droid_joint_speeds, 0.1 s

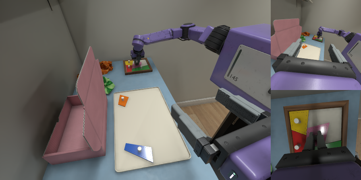R joints 118 103 57 100 29 103 59, 375 -644 37, 0 -37 -93, -100 1 0, 14. L joints 144 68 39 117 32 -55 101, 447 107 335, 5 -100 -7, -100 -5 5, 94. Torso joints 679. Base. Camera 602 233 516, -17 -74 -65, -96 27 -6

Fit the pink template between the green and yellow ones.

[0.00, -0.01, 0.00, 0.00, 0.00, 0.00, 0.00, 0.66, 0.00, 0.00, 0.00, 0.00, 0.00, 0.00, 0.00, 0.00, 0.000, 0.000, 0.000, 0.00]
